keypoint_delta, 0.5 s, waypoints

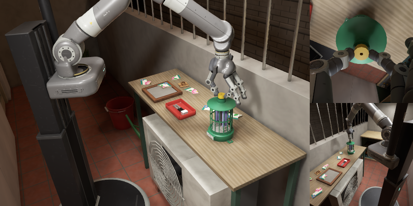R 239 650 1174, 0 100 -1, 78 0 -63, 25, tips 0 -26 175, 30 94 177, 0 23 177, -30 95 176. Base. Camera 883, -5 50 87, 100 10 0

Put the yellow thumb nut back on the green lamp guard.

R501501502541500501458500499t500514495i500500500m500479492r500500500 B500500500
